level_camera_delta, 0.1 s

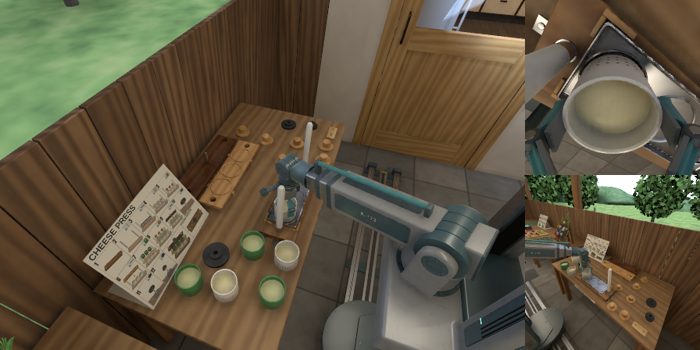R 83 937 707, 0 100 0, -32 0 95, 90. Base. Camera 1030, -1 73 68, 100 1 0

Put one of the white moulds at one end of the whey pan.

R500507500500500500506
